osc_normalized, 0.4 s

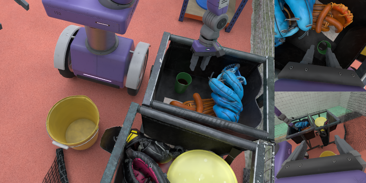R 396 -86 886, 27 86 -42, 96 -29 3, 94. L 177 536 586, 29 3 -96, 41 -91 10, 40. Camera 796 402 1361, -47 -10 -88, -27 96 4

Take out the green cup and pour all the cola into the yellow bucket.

[0.000, 0.000, 0.000, 0.000, 0.000, 0.000, -1.00, -0.004, 0.003, -0.121, -0.009, -0.010, 0.000, 0.14]
